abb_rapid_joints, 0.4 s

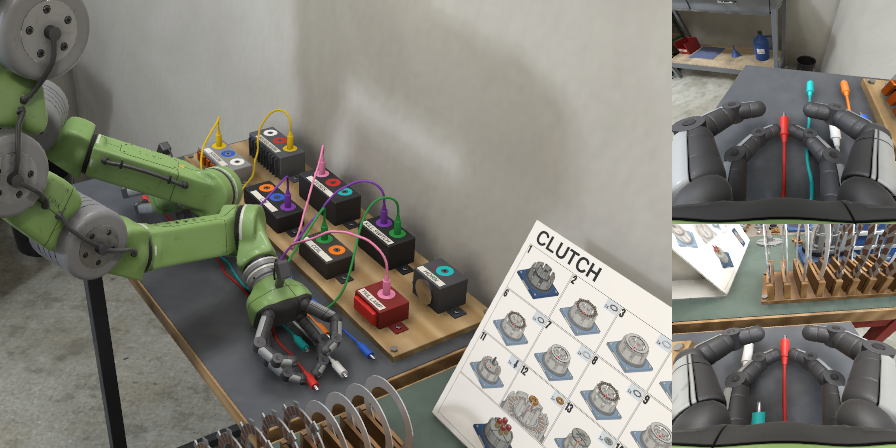R joints -16 -25 48 50 -17 -125 -112, 364 -340 26, -6 -91 -41, -100 6 0, 36, tips 18 -26 131, 18 26 130, -18 12 144, -18 -11 144. L joints -29 -15 52 32 7 -146 -85, 361 253 26, -13 91 -40, 99 14 -1, 36, tips 18 26 131, 18 -26 130, -18 -10 145, -18 12 145. Torso joints 779. Base. Camera -161 -1246 904, 45 72 -52, 85 -53 1
T_ROB_R: MoveAbsJ [-16.2,-25.0,48.3,49.8,-17.0,-124.8,-112.3], vmax, fine, tool0;
T_ROB_R: g_MoveTo 36.4;
T_ROB_R: Set_thumb [18.4,-26.4,130.7];
T_ROB_R: Set_index [18.4,26.1,130.3];
T_ROB_R: Set_middle [-18.4,11.6,144.3];
T_ROB_R: Set_ring [-18.4,-10.8,144.5];
T_ROB_L: MoveAbsJ [-28.8,-15.2,52.4,31.8,6.6,-146.0,-85.1], vmax, fine, tool0;
T_ROB_L: g_MoveTo 36.4;
T_ROB_L: Set_thumb [18.4,26.3,130.8];
T_ROB_L: Set_index [18.4,-26.1,130.1];
T_ROB_L: Set_middle [-18.4,-10.4,144.5];
T_ROB_L: Set_ring [-18.4,12.1,144.9];
Set_torso [779.2];
Set_base [0.0,0.0,0.0];

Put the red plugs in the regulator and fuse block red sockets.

T_ROB_R: MoveAbsJ [-16.2,-25.3,48.7,50.2,-16.7,-125.0,-112.6], vmax, fine, tool0;
T_ROB_R: g_MoveTo 36.3;
T_ROB_R: Set_thumb [18.4,-25.6,129.9];
T_ROB_R: Set_index [18.4,26.0,131.3];
T_ROB_R: Set_middle [-19.4,-0.4,139.3];
T_ROB_R: Set_ring [-18.4,2.0,138.6];
T_ROB_L: MoveAbsJ [-28.7,-15.9,53.1,32.5,6.8,-146.0,-85.4], vmax, fine, tool0;
T_ROB_L: g_MoveTo 36.7;
T_ROB_L: Set_thumb [18.4,26.2,130.8];
T_ROB_L: Set_index [18.4,-26.3,130.2];
T_ROB_L: Set_middle [-19.4,1.1,139.7];
T_ROB_L: Set_ring [-21.4,0.1,139.9];
